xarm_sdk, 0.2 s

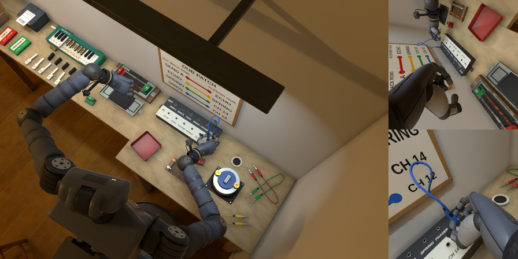R 612 -89 89, 76 39 -51, 48 -87 5, 1, tips 17 35 105, 19 56 107, 6 45 62, -10 43 56, -22 42 51. L 571 334 238, 57 12 -81, 10 97 22, 13, tips 17 -27 107, 17 -67 107, 6 -44 74, -10 -40 66, -21 -39 59. Base. Camera 53 -301 1647, 32 17 -93, 51 -86 2
right.set_servo_cartesian([611.6, -89.0, 89.0, 174.7, -58.9, 33.5])
right.set_gripper_position(5)
right.move_thumb(17.4, 34.9, 105.2)
right.move_index(18.9, 56.1, 107.4)
right.move_middle(6.5, 44.7, 62.4)
right.move_ring(-9.8, 43.1, 55.6)
right.move_little(-21.8, 41.9, 50.7)
left.set_servo_cartesian([570.9, 333.7, 237.7, 164.7, 32.8, 165.5])
left.set_gripper_position(114)
left.move_thumb(16.8, -27.3, 106.5)
left.move_index(17.3, -66.7, 107.5)
left.move_middle(6.4, -43.7, 73.9)
left.move_ring(-9.8, -40.1, 65.8)
left.move_little(-21.3, -38.5, 59.3)
base.move(0.0, 0.0, 0.0)

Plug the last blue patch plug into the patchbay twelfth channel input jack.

right.set_servo_cartesian([610.8, -92.3, 87.9, 174.7, -58.9, 33.6])
right.set_gripper_position(0)
right.move_thumb(18.3, 48.1, 98.4)
right.move_index(22.0, 40.8, 97.0)
right.move_middle(6.5, 44.8, 62.4)
right.move_ring(-9.9, 43.3, 55.4)
right.move_little(-21.1, 41.1, 51.3)
left.set_servo_cartesian([571.1, 333.6, 237.6, 164.7, 32.7, 165.5])
left.set_gripper_position(113)
left.move_thumb(17.0, -27.4, 106.6)
left.move_index(17.3, -66.6, 107.5)
left.move_middle(6.4, -43.3, 73.4)
left.move_ring(-9.9, -40.0, 65.5)
left.move_little(-21.0, -38.5, 59.4)
